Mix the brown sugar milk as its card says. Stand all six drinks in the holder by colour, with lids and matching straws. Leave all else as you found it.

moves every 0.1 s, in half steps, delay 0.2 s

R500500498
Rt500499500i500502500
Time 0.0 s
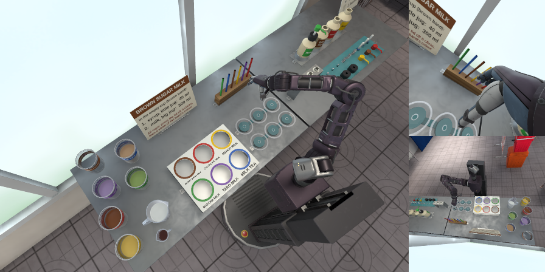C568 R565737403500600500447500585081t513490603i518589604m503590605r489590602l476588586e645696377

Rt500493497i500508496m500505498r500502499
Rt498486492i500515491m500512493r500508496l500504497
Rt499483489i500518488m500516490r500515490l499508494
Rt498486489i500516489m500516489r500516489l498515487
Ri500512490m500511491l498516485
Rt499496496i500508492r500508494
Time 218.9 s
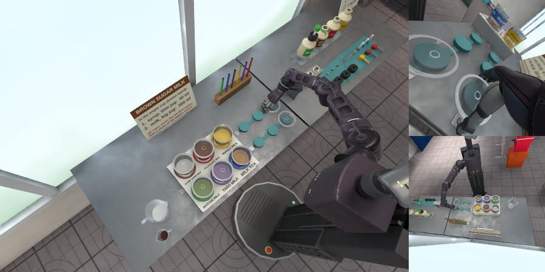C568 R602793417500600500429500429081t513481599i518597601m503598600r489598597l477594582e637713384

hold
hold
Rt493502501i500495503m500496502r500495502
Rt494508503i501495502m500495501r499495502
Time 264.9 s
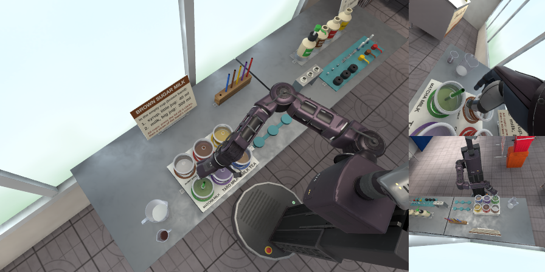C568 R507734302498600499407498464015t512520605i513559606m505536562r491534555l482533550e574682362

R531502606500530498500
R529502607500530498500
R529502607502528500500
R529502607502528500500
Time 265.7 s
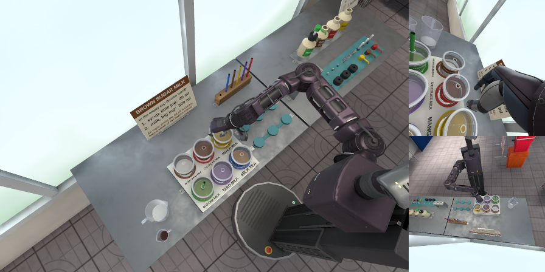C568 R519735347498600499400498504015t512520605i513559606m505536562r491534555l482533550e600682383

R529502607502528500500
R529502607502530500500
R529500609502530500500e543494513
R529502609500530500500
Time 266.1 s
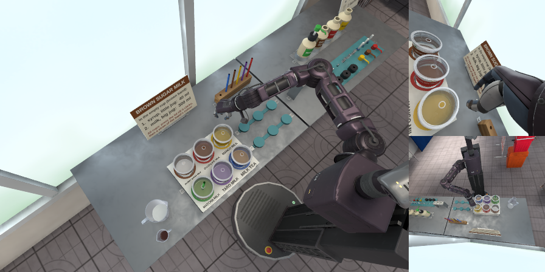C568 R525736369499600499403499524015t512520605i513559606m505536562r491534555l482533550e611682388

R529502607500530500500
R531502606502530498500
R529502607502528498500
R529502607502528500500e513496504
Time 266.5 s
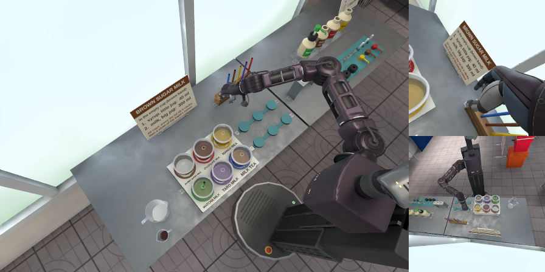C568 R530736392499600499410499544015t512520605i513559606m505536562r491534555l482533550e619682390

R529502607502530500500
R529500609502530500500
R529500607500530500500
R529500609500530500500
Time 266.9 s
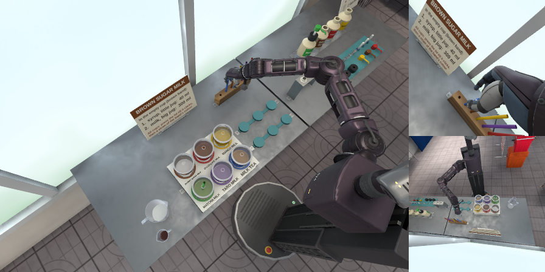C568 R536737414499600500421500561015t512520605i513559606m505536562r491534555l482533550e621682390

R523500583502522500500
R511500541502512500500
hold
hold
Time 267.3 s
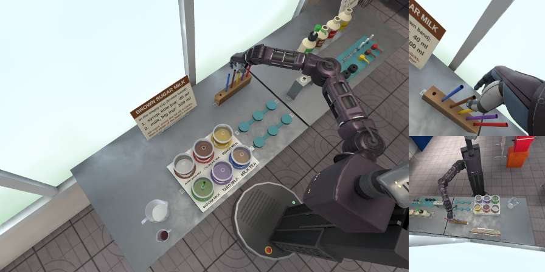C568 R542737435500600499434500575015t512520605i513558606m505536562r491534555l482533550e619684390

hold
hold
R502518500
R502536502502498500500
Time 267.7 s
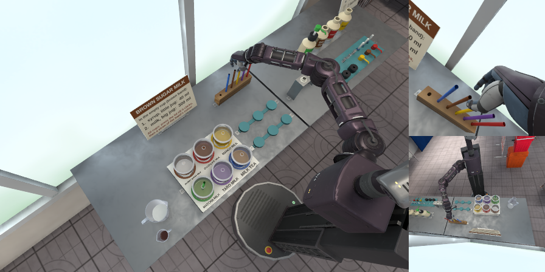C568 R542737436500600500435500576015t512520605i513558606m505536562r491534555l482533550e618684390

R502546502
R502540500
R502524498
hold
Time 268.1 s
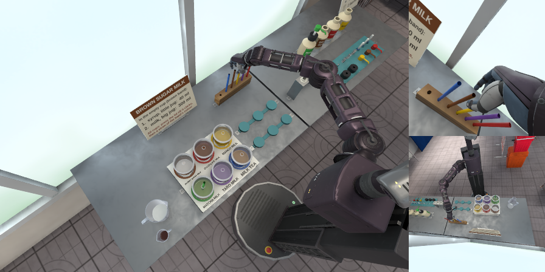C568 R543743437500600500435500576015t512520605i513558606m505536562r491534555l482533550e617687389

hold
hold
Rt500505500i500494500
hold
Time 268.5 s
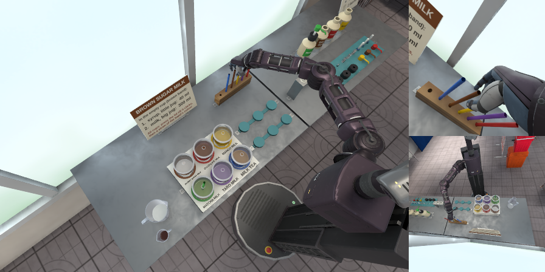C568 R543747437500600500435500576015t512520605i513558606m505536562r491534555l482533550e617689389

Rt500505500i500493500
Rt500505500i501493500
Rt500504500i501493500
Rt500505500i501493500
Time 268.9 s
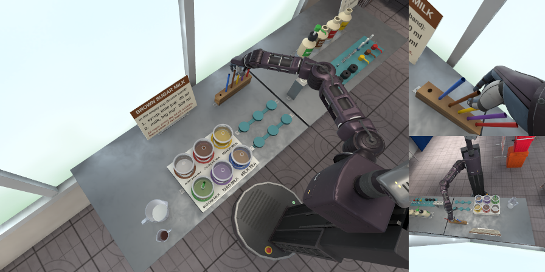C568 R543747437500600500435500576008t512525605i513553606m505537562r491534555l482533550e617689389

Rt500505500i501493499
Rt501504499i501495498
Rt501506498i501493497m500500498r500500498l501500498
Rt501507497m500500497
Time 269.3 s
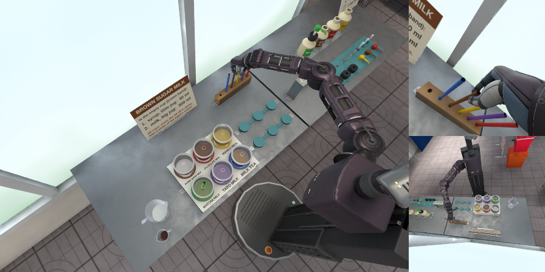C568 R543747437500600500435500576001t512528605i513547606m505537562r491534555l482533550e617689389

Rt500509498i501492498r500500498
Rm500500497r500500498l501500498
hold
Ri502491497m500500497r500500498l500500498
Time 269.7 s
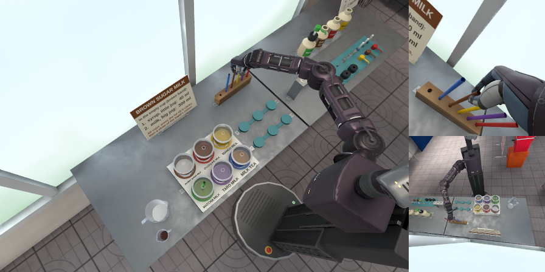C568 R543747437500600500435500576000t513529604i514546606m505537560r491534553l482533548e617689389

hold
R501494496
R501462496r500501498l500501499e505476503
R500428498
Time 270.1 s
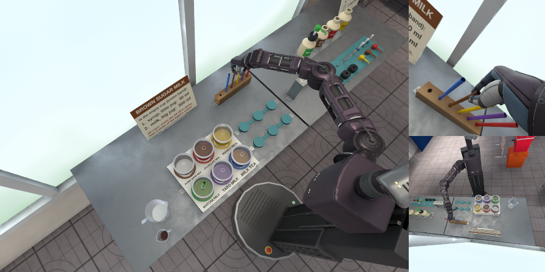C568 R543747437500600500435500576000t513529605i514545606m505537556r492534551l482533546e617689389

R499406496
R503406493
R511412484
R519422470
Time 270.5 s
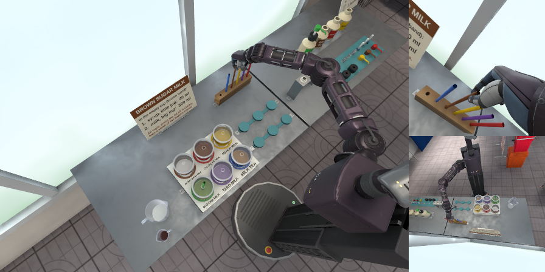C568 R543735437500600501435499576000t512529605i515545606m505537556r492535550l482534545e618683390

R522438441500496498500
R514456416500492498500t501507498i500493498e545472502
R487468401500486500500
R460476397498484500500
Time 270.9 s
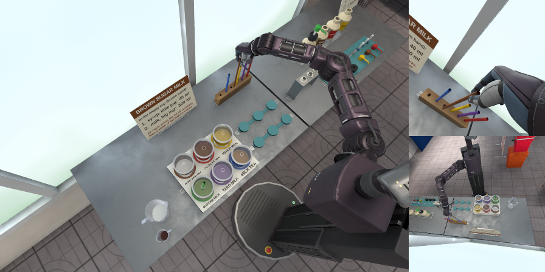C568 R546720432500600501434500575000t512529605i515545606m505537556r492535550l482534545e625676391

R442480398498480498500
R438480403500480498500
R438480403500480500500
R440478403500480500500e451484488
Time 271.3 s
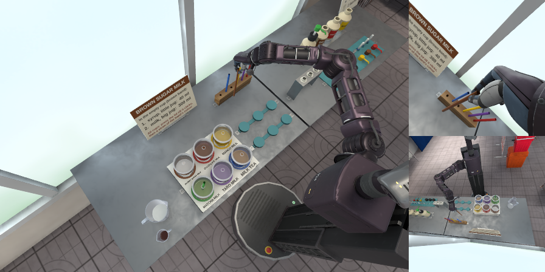C568 R540714412500600500427500568000t513530605i514546606m505537556r492535550l482534545e625673390

R440478403498480500500e447482485
R440478403500480500500e444480481
R440480403500480500500e441484478
R440478403500480500500e441484474
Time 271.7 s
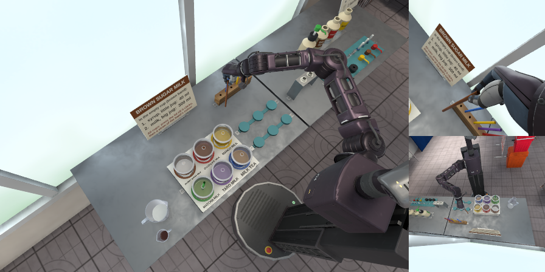C568 R527710393500600500418500557000t513530605i514546606m505537556r492535550l482534545e614670388

R440478403498480500500e436486469
R440478403498480500500e435488465
R440478401500480500500e436488460
R440480403500480502500e436488456
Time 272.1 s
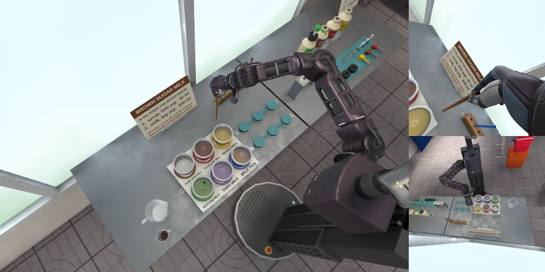C568 R515706374501600500411500545000t513530605i514546606m505537556r492535550l482534545e601666382

R440480403500480502500
R443480404500480500500
R443482404500480500500
R443488404500480502500
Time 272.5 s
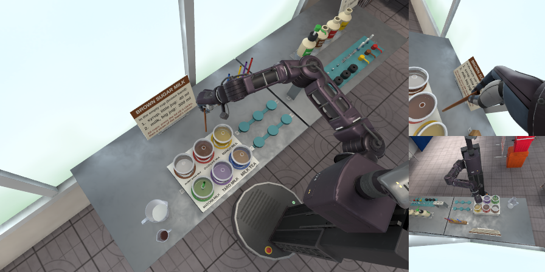C568 R503702355500600500405500532000t513530605i514546606m505537556r492535550l482534545e588664373

R447500406500482502500e444500437
R452512409500482500500e453504437
R457524414500482500500
R463530425500484502500
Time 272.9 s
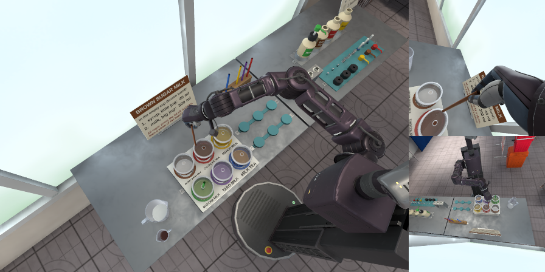C568 R491700336500600500402500519000t513530605i514546606m505537556r492535550l482534545e575663361

R478522453500490502500
R492510479
hold
hold
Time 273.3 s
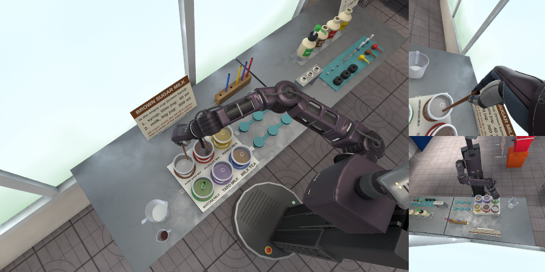C568 R484705322501600500400500508000t513530605i514546606m505537556r492535550l482534545e568667350

R502498500
hold
R499500496
R486504488
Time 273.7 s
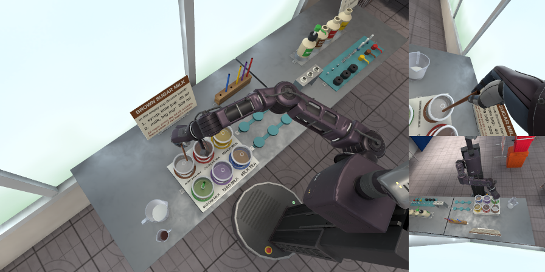C568 R484705322500600500400500508000t513530605i514546606m505537556r492535550l482534545e568667350

R475512482
R479514483
R490516492
R500518498
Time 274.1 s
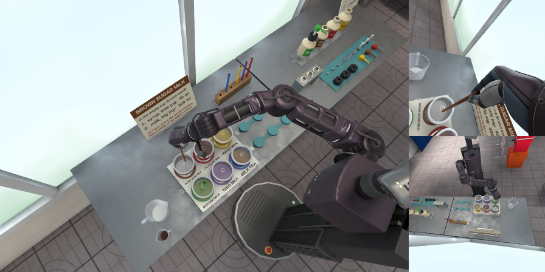C568 R481707320500600500400500508000t513530605i514546606m505537556r492535550l482534545e566668347

R504518499
R504512499
hold
hold
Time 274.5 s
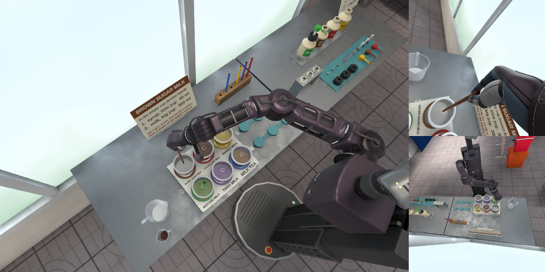C568 R480710319500600500400500508000t513530605i514546606m505537556r492535550l482534545e565670345

hold
R504520499
R506546499498500502500
R508570499
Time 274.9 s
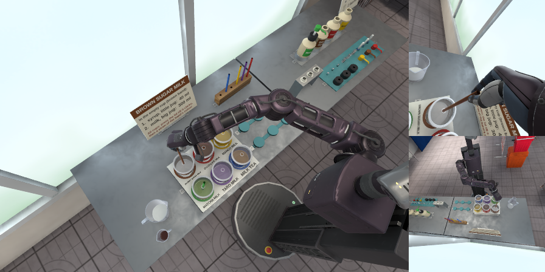C568 R480711319500600500400500508000t513530605i514546606m505537556r492535550l482534545e565671346

R510580498499500504500
R510586498
R510588498501500504500
R506580499501500504500
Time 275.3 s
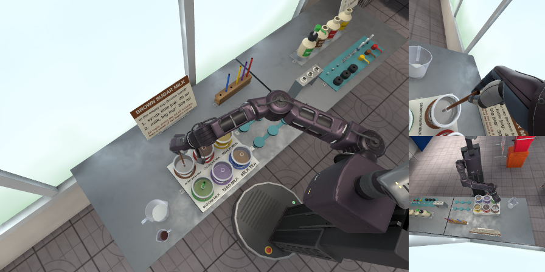C568 R481723320499600499400499508000t513530605i514546606m505537556r492535550l482534545e565678349

R506572499499500504500
R504558499
R504544499500500502500
R502524498
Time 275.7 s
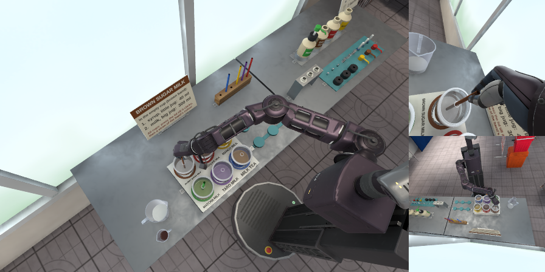C568 R482740320496600499400496508000t513530605i514546606m505537556r492535550l482534545e566688350

R502508498
hold
hold
hold
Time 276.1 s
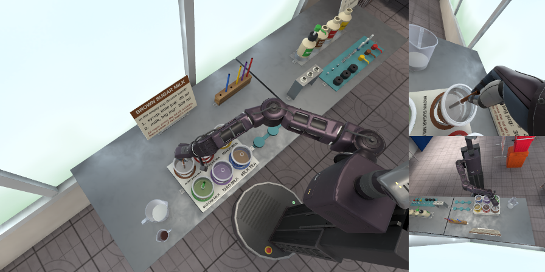C568 R482746320495600499400495508000t513530605i514546606m505537556r492535550l482534545e567691350

hold
Rt500506498i501494498
Rt500502499i500498499
Rt500499500i500501500
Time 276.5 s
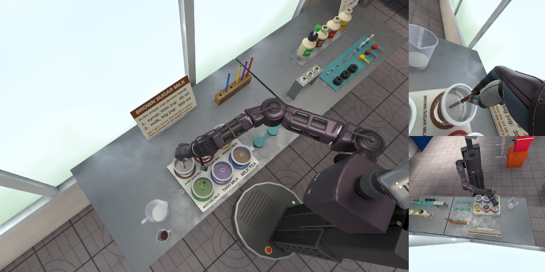C568 R482746320495600499400495508000t513530605i514546606m505537556r492535550l482534545e567691350

Rt500497500i500503500
Rt500495500i499505500
Rt500487500i499515499m500500502r500500502l500500501
Rt500491499i499512499m500500504r500500503l500499503
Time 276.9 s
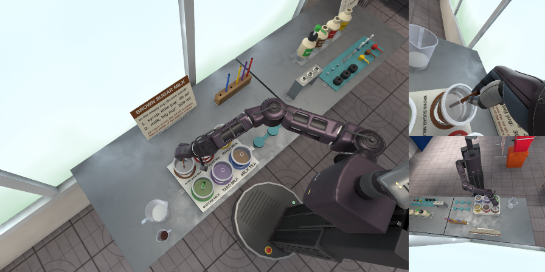C568 R482746320495600499400495508002t513528605i513547606m505537556r492535550l482534545e567691350

Rt500496499i500508499m500500504r500500503
Ri500501500m500500504r500500503l501499503
Rm500500502
Rm500500502r500500502
